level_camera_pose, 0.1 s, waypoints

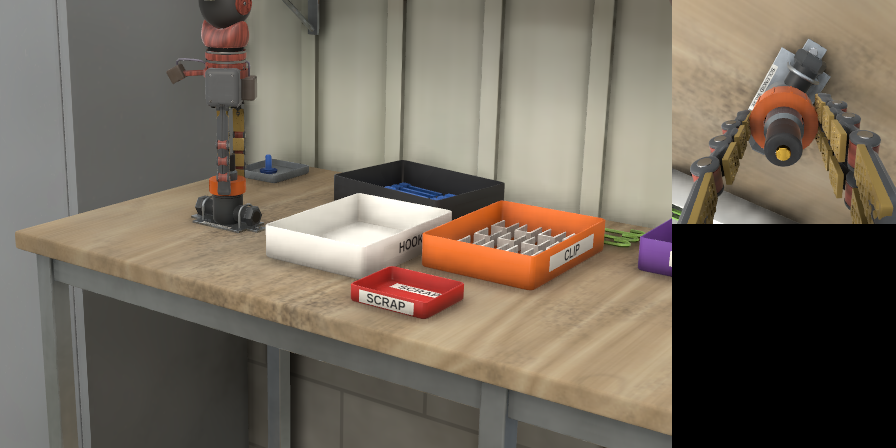R -170 428 1751, 0 100 -1, 7 1 100, 56. Camera 505, 0 28 96, 100 -1 0
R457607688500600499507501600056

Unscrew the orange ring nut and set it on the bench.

R457607688499600499439500579046
